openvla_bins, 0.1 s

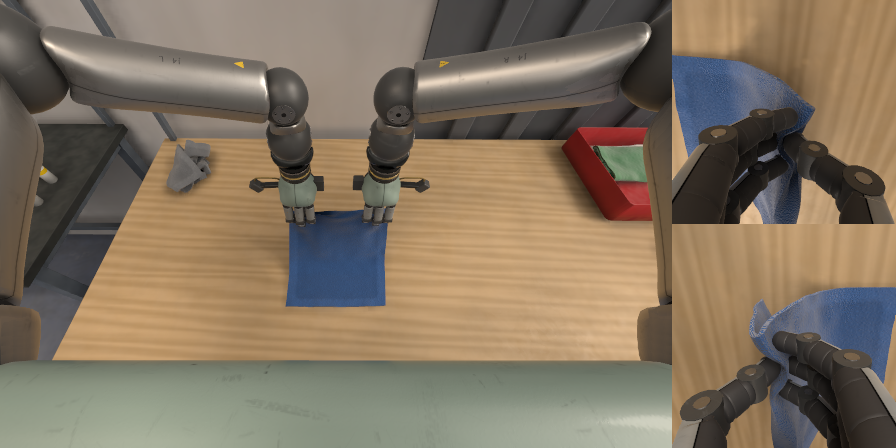R 92 -22 656, 0 53 85, 0 85 -53, 3, tips 0 -12 145, 23 1 145, 0 9 147, -23 1 146. L -79 -20 656, 0 54 84, 1 -84 54, 2, tips 0 9 144, 23 1 145, 0 -11 147, -23 -2 146. Base. Head 0 57. Camera 1496, 0 -54 -84

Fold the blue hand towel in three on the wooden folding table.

128 127 117 128 128 128 0 128 128 128 128 128 128 128 128 128 128 128 128 128 127 116 128 128 128 0 128 128 128 128 128 128 128 128 128 128 128 128 128 128 128 128 128
